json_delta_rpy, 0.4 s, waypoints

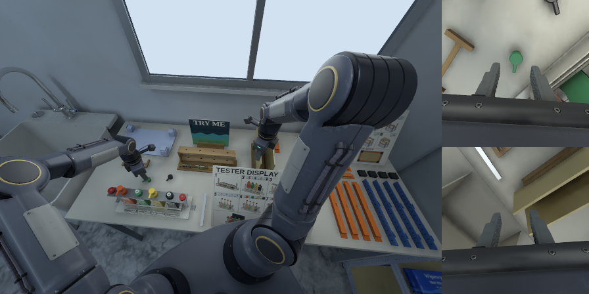R 349 -361 212, 0 0 -100, 50 -87 0, 42. L 560 135 71, 0 0 -100, -100 -9 0, 44. Base. Head -25 52. Camera 41 -32 798, 56 -26 -79, -42 -91 0

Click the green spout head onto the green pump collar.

{"right": {"position": {"x": -0.1, "y": 0.0, "z": 0.0}}, "left": {"position": {"x": -1.2, "y": 0.1, "z": -54.9}, "rotation": {"roll": 0.0, "pitch": 0.1, "yaw": -3.2}}, "base": {"forward": 0.0, "left": -0.1, "turn_left": 0.0}, "head": {"pan": 0.1, "tilt": 0.0}}
